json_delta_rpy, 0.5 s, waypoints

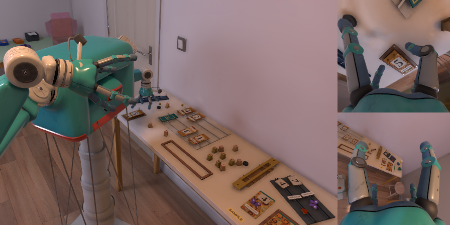R 377 -284 620, 54 77 -34, 78 -61 -15, 126, tips 0 -73 123, 72 0 123, 0 72 123, -72 0 123. L -14 532 72, 0 -1 -100, 88 -48 0, 66, tips 0 40 123, 92 0 112, 0 -40 124, -96 0 109. Base. Camera 728 -792 898, -35 79 -50, 90 43 5

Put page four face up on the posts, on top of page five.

{"right": {"position": {"x": 0.0, "y": -0.5, "z": -0.1}}, "left": {"position": {"x": 156.8, "y": 99.8, "z": -0.3}, "rotation": {"roll": -0.2, "pitch": -0.3, "yaw": -1.2}, "thumb": {"thumb_x": 0.0, "thumb_y": 0.2, "thumb_z": 0.0}, "index": {"index_x": 3.3, "index_y": 0.0, "index_z": -3.3}, "middle": {"middle_x": 0.0, "middle_y": -0.3, "middle_z": 0.0}, "ring": {"ring_x": -0.8, "ring_y": 0.0, "ring_z": -0.4}}, "base": {"forward": 0.2, "left": 0.0, "turn_left": 0.0}}
